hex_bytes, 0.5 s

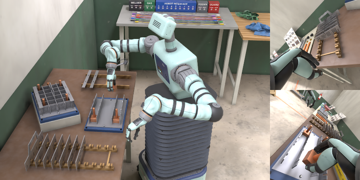R -128 984 1631, 11 99 -2, -30 1 -95, 32, tips 12 15 105, 17 60 105, 3 60 106. L -10 991 1181, -8 100 -4, 83 9 56, 14, tips 12 -26 105, 17 -52 106, 4 -53 106. Base. Camera 1105, 0 52 85, 100 0 0

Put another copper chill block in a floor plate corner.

A1989F92881F82055AC86800800800800800800800800800800800800800800800D3A800800800800800800800800800800800800
